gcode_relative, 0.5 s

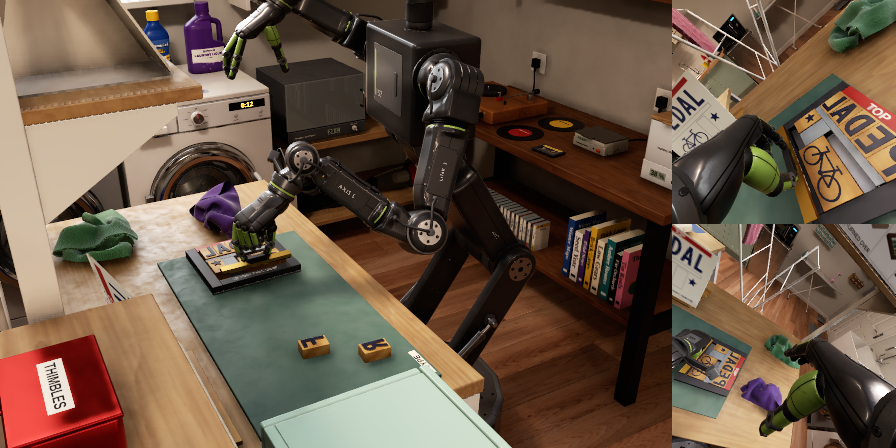R 424 52 398, 0 0 -100, 100 0 0, 96, tips 15 -12 123, 21 106 124, 4 106 125, -13 107 122, -28 104 102. L 505 251 72, 2 1 -100, -99 -13 -2, 22, tips 15 -21 124, 16 -70 125, 7 -45 63, -10 -43 56, -22 -42 51. Base. Camera 790 1551 788, -30 -84 -44, -94 34 -2

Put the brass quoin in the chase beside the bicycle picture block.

T2 G91 G1 X1.3 Y-4.4 Z-13.8 A0.5 B-0.2 C0.6 S6.3
